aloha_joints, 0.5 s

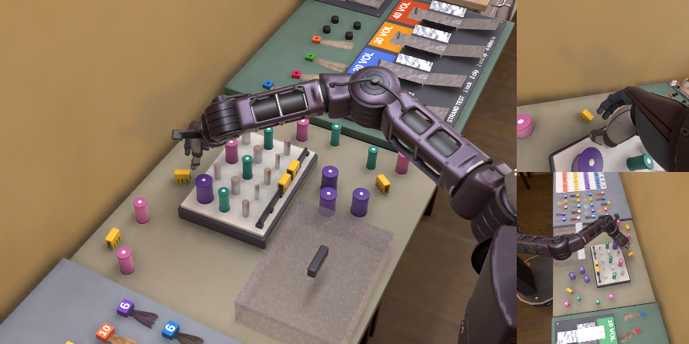R joints 106 45 -115 71 66 -71 104, 642 -357 114, 23 10 -97, 39 -92 0, 27, tips 13 20 105, 20 60 105, 5 59 105, -8 34 56, -18 32 50. Torso joints 550. Base. Camera 319 590 1049, 14 -70 -70, -98 -19 -1
[1.852, 0.781, -2.005, 1.232, 1.155, -1.247, 1.814, 0.34, 0.013, 0.020, 0.105, 0.020, 0.060, 0.105, 0.005, 0.059, 0.105, -0.008, 0.034, 0.056, -0.018, 0.032, 0.050, 0.550, 0.000, 0.000, 0.000]

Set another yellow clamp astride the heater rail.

[1.651, 0.578, -1.971, 0.729, 1.190, -1.190, 1.804, 0.31, 0.012, 0.021, 0.104, 0.020, 0.057, 0.105, 0.005, 0.058, 0.105, -0.008, 0.034, 0.056, -0.018, 0.033, 0.050, 0.550, 0.000, 0.000, 0.000]
